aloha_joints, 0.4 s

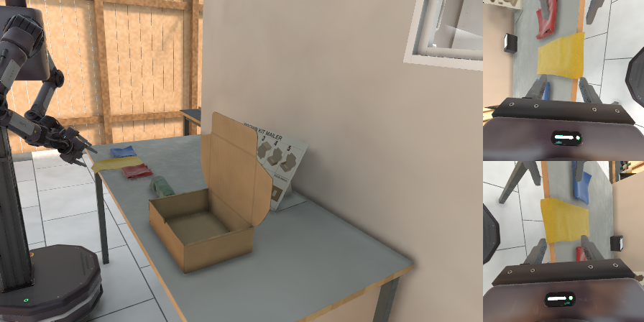R joints -33 37 -49 106 22 -7 -62, 254 -61 874, 67 43 -60, 66 4 75, 69. L joints 21 38 -124 100 69 -30 -33, 246 65 873, 71 -35 -61, -66 -4 -75, 65. Torso joints 918. Base. Camera 133 -1726 1461, 46 82 -34, 88 -47 6
[0.367, 0.658, -2.159, 1.750, 1.197, -0.523, -0.581, 0.59, -0.571, 0.639, -0.847, 1.856, 0.389, -0.122, -1.080, 0.63, 0.918, 0.000, 0.000, 0.000]

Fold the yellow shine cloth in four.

[0.062, 0.472, -1.952, 1.337, 1.321, -0.228, -0.656, 0.61, -0.551, 0.489, -0.909, 1.539, 0.523, 0.279, -1.159, 0.63, 0.918, 0.000, 0.000, 0.000]
